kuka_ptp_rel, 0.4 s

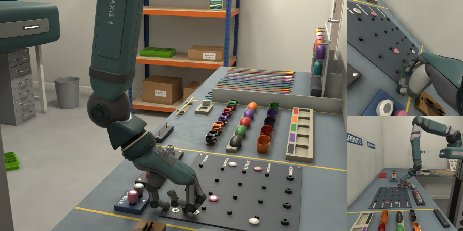R joints -20 69 120 -48 0, 460 165 801, 3 1 -100, 94 35 3, 12, tips 18 28 107, 17 66 108, 7 43 74. Torso joints 792. Camera 861 -394 1227, -56 77 -32, 81 59 1

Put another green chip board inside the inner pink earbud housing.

PTP_REL {A1 0.01, A2 0.40, A3 -0.29, A4 -0.09, A5 -0.01}
GRIP(4.6)
SET_thumb({thumb_x -0.2, thumb_y 5.0, thumb_z -1.2})
SET_index({index_x 1.0, index_y -5.0, index_z -0.1})
